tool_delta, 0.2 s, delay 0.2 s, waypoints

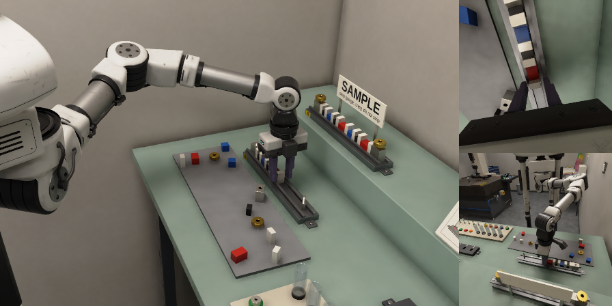R 137 709 1064, 1 100 0, 92 -1 38, 32. Base. Camera 751, 1 52 85, 100 -1 0

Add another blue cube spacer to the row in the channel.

R535479463500500516500 B499500500
